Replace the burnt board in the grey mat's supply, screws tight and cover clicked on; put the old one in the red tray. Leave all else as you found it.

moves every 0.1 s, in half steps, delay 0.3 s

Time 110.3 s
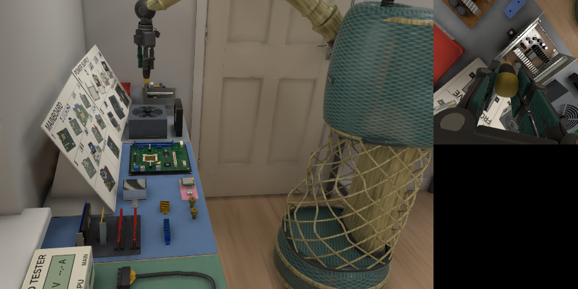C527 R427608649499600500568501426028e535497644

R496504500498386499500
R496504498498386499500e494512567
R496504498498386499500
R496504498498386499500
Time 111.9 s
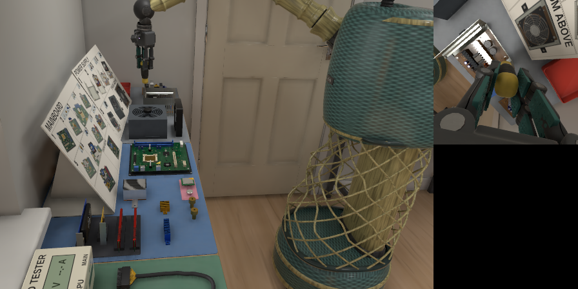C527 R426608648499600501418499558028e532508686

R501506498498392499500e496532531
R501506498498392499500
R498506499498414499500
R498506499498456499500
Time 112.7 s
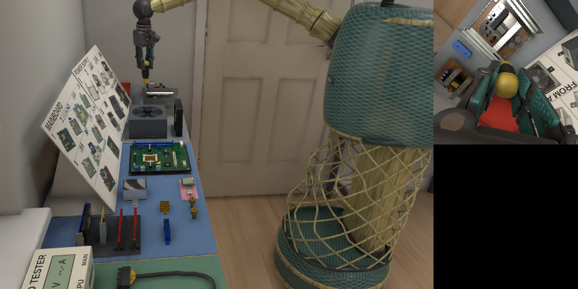C527 R426608648501600500423501436028e531518697

R498490499
R499484497499520502500
R501486498499564502500e503484493
R503494499500596500500e502480484
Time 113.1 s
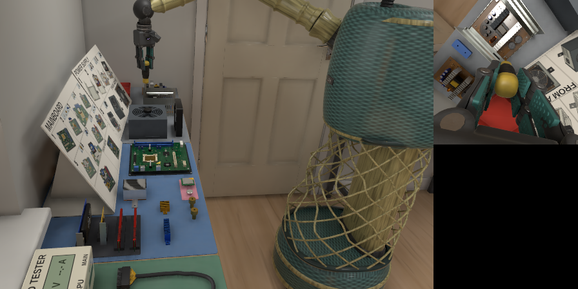C527 R426608648500600500424501435028e531518698

R502498501500606500500
R499496502502606501500
R502494501503606499500e502476473
R503496499500608500500
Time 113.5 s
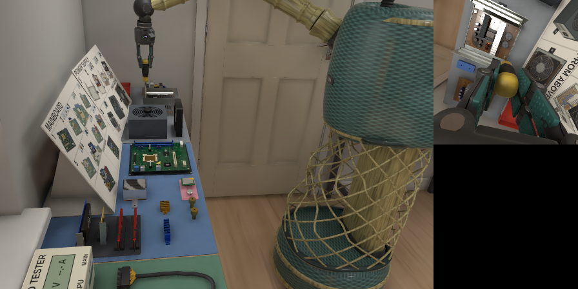C527 R426606648500600500402500482028e532515696

R501496498500610500500
R501496498502610501500
R501496498502610501500e503476462
R501496498502612501500
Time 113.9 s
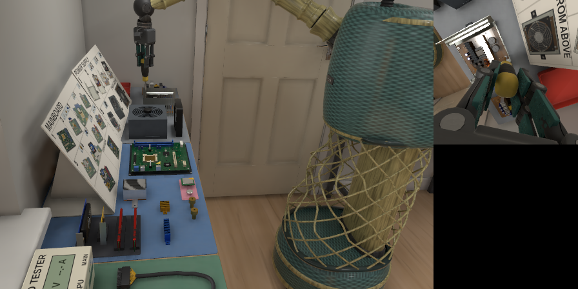C527 R426605649500600500420500560028e533509690

R499496502500612500500
R497496501500614500500
R500496500502612501500e504480454
R502496501502612501500
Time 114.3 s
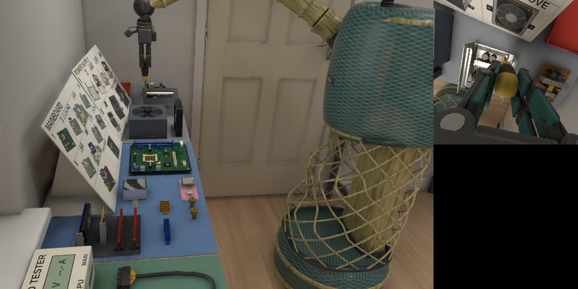C527 R426605648500600500491500600028e533503681

R501496503500612500500
R501496503500612500500
R502496501502612501500e504486448
R504496500502612501500
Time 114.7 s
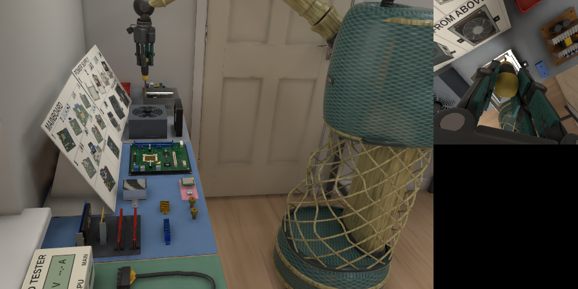C527 R426605649500600500570500572028e534499671

R504496500502612501500
R503496499502612501500
R503498497502612501500e502498442
R503498497500602500500
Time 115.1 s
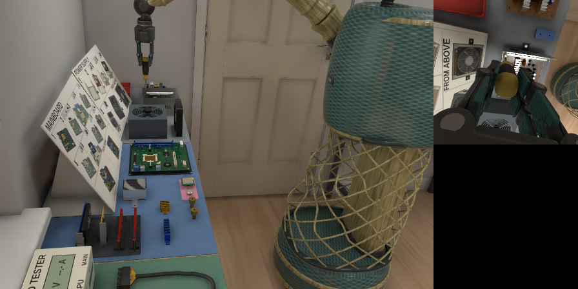C527 R427604649500600500600500494028e535495659

R503498499500560500500
hold
hold
R500500500500500500500
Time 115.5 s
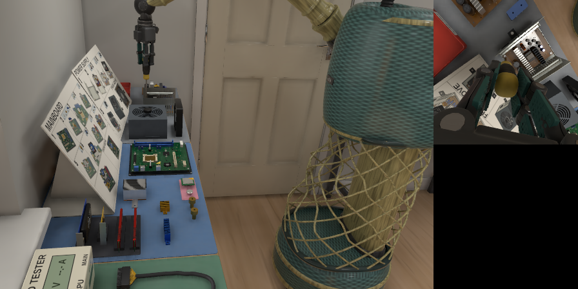C527 R427604648500600500567500426028e536495647

R500508500
R499518502
R499518502
R500512500
